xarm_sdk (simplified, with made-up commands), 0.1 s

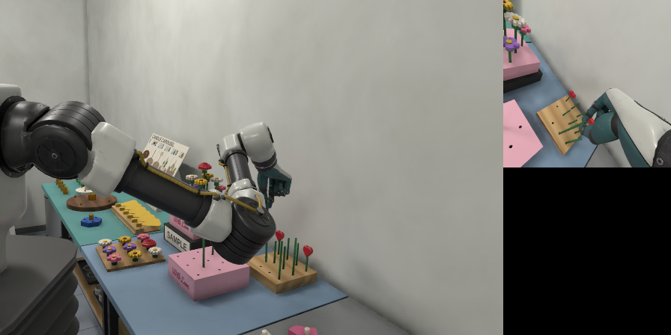R 479 -536 235, 0 0 -100, 83 -55 0, 0, tips 15 37 124, 16 55 125, 6 44 69, -10 41 61, -21 40 55. Base. Camera -632 -452 587, 98 -3 -22, -2 -100 5
arm.set_servo_cartesian([479.0, -535.9, 234.9, -180.0, 0.0, 56.6])
arm.set_gripper_position(0)
arm.move_thumb(14.9, 36.8, 124.0)
arm.move_index(16.3, 54.7, 124.8)
arm.move_middle(6.4, 43.8, 68.7)
arm.move_ring(-9.6, 41.3, 61.2)
arm.move_little(-21.5, 40.4, 55.2)
base.move(0.0, 0.0, 0.0)

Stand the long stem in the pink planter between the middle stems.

arm.set_servo_cartesian([478.2, -504.4, 249.2, -179.9, -0.1, 65.1])
arm.set_gripper_position(1)
arm.move_thumb(15.1, 39.4, 123.4)
arm.move_index(16.0, 52.4, 124.3)
arm.move_middle(6.3, 43.7, 69.0)
arm.move_ring(-9.7, 41.0, 61.3)
arm.move_little(-21.2, 39.9, 55.6)
